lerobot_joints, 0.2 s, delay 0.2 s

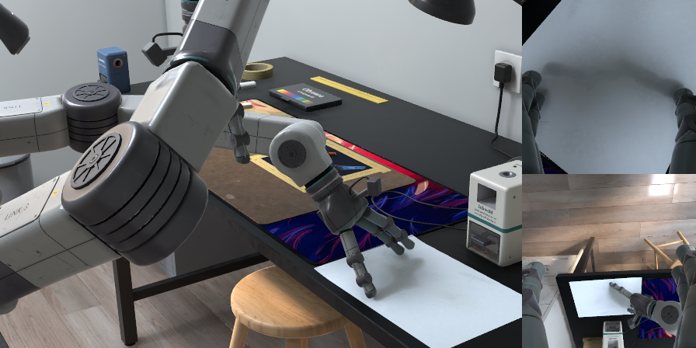R joints 169 58 -105 98 -57 115 135, 503 -272 314, 0 0 -100, 0 100 0, 126, tips 0 -75 146, 12 74 147, -12 74 147. L joints 119 -7 -100 40 -73 45 -107, 813 -231 17, 37 -52 -77, -85 -52 -5, 126, tips 0 75 146, 12 -74 147, -12 -75 146. Torso joints 39. Camera 42 -1219 674, 45 81 -37, 87 -50 -4
{"right_j1.pos": 169.4, "right_j2.pos": 57.5, "right_j3.pos": -104.7, "right_j4.pos": 98.2, "right_j5.pos": -57.0, "right_j6.pos": 115.4, "right_j7.pos": 134.5, "right_grip.pos": 100, "right_thumb_x.pos": 0.0, "right_thumb_y.pos": -74.9, "right_thumb_z.pos": 145.6, "right_index_x.pos": 11.5, "right_index_y.pos": 73.6, "right_index_z.pos": 146.7, "right_middle_x.pos": -11.5, "right_middle_y.pos": 73.6, "right_middle_z.pos": 146.7, "left_j1.pos": 118.7, "left_j2.pos": -7.1, "left_j3.pos": -100.4, "left_j4.pos": 40.0, "left_j5.pos": -72.9, "left_j6.pos": 45.3, "left_j7.pos": -106.5, "left_grip.pos": 100, "left_thumb_x.pos": 0.0, "left_thumb_y.pos": 75.3, "left_thumb_z.pos": 145.7, "left_index_x.pos": 11.5, "left_index_y.pos": -74.0, "left_index_z.pos": 146.6, "left_middle_x.pos": -11.5, "left_middle_y.pos": -74.6, "left_middle_z.pos": 146.4, "t1.pos": 38.7}

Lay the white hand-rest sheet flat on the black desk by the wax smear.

{"right_j1.pos": 169.4, "right_j2.pos": 57.5, "right_j3.pos": -104.7, "right_j4.pos": 98.1, "right_j5.pos": -57.0, "right_j6.pos": 115.4, "right_j7.pos": 134.5, "right_grip.pos": 100, "right_thumb_x.pos": 0.0, "right_thumb_y.pos": -74.9, "right_thumb_z.pos": 145.6, "right_index_x.pos": 11.5, "right_index_y.pos": 73.6, "right_index_z.pos": 146.8, "right_middle_x.pos": -11.5, "right_middle_y.pos": 73.6, "right_middle_z.pos": 146.8, "left_j1.pos": 117.6, "left_j2.pos": -13.4, "left_j3.pos": -100.1, "left_j4.pos": 32.0, "left_j5.pos": -72.6, "left_j6.pos": 45.7, "left_j7.pos": -108.3, "left_grip.pos": 100, "left_thumb_x.pos": 0.0, "left_thumb_y.pos": 74.0, "left_thumb_z.pos": 146.1, "left_index_x.pos": 11.5, "left_index_y.pos": -74.0, "left_index_z.pos": 146.6, "left_middle_x.pos": -11.5, "left_middle_y.pos": -72.9, "left_middle_z.pos": 146.9, "t1.pos": 38.4}
